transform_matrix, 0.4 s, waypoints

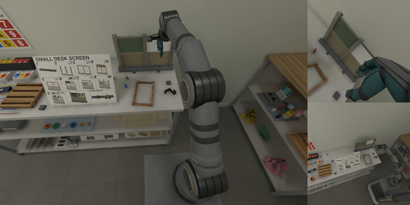R 636 80 295, -1 -2 -100, 100 6 -1, 44, tips 13 11 105, 18 68 105, 3 68 105. Base. Camera 13 154 694, 59 -4 -81, -6 -100 0
matrix: -0.064 0.998 -0.007 0.636 0.998 0.064 -0.023 0.080 -0.022 -0.008 -1.000 0.295; gripper: 0.044; thumb: 0.013 0.011 0.105; index: 0.018 0.068 0.105; middle: 0.003 0.068 0.105
base: 0.000 0.000 0.000

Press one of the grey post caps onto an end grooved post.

matrix: -0.054 0.999 -0.001 0.679 0.998 0.054 -0.027 0.024 -0.027 -0.002 -1.000 0.138; index: 0.018 0.067 0.105
